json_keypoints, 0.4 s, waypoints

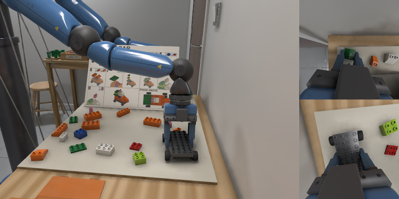R 681 -393 34, 1 -25 -97, -100 -6 1, 63. L 770 93 27, 47 -11 -88, -23 -97 0, 31. Base. Camera 612 -965 396, -4 93 -36, 100 5 1
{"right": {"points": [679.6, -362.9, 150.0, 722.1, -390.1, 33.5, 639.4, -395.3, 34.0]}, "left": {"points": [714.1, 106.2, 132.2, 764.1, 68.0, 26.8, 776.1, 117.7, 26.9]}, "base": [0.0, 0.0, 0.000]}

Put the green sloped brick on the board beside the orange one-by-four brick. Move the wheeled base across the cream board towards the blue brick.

{"right": {"points": [648.1, -353.9, 187.0, 688.3, -369.8, 69.3, 618.2, -389.9, 70.6]}, "left": {"points": [705.1, 105.8, 152.9, 758.8, 82.6, 47.7, 763.6, 102.0, 47.7]}, "base": [0.2, -0.2, 0.000]}
